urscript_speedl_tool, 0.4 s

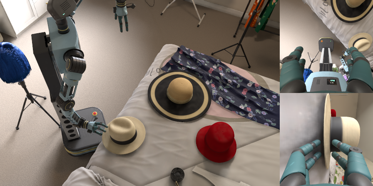R -185 1568 828, 95 -6 -31, -6 -100 2, 27, tips 18 -22 131, 19 22 131, -19 22 131, -19 -22 131. L -80 986 1294, 0 100 0, 32 0 -95, 112, tips 19 66 131, 19 -66 131, -19 -66 131, -19 66 131. Camera 2389, 3 80 60, 100 -4 0

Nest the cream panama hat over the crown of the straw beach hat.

speedl(in_tool([0.001, 0.000, -0.001, 0.00, 0.00, 0.00]), a=5) # right
rq_move(205) # right
set_thumb([-0.001, 0.013, 0.000]) # right
set_index([0.000, -0.013, -0.001]) # right
set_middle([0.000, -0.013, -0.001]) # right
set_ring([0.000, 0.013, 0.000]) # right
speedl(in_tool([0.000, 0.000, 0.000, 0.00, 0.00, 0.00]), a=5) # left
rq_move(0) # left
set_thumb([0.000, 0.000, 0.000]) # left
set_index([0.000, 0.000, 0.000]) # left
set_middle([0.000, 0.000, 0.000]) # left
set_ring([0.000, 0.000, 0.000]) # left
